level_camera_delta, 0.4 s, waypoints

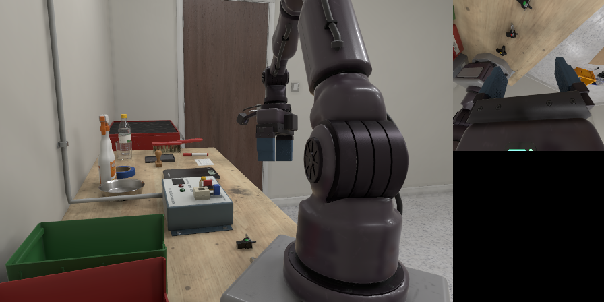R 115 167 723, 1 97 -24, 55 20 81, 88. Camera 393, 0 21 98, 100 -1 0

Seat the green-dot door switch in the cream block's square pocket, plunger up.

R496544505474558498496
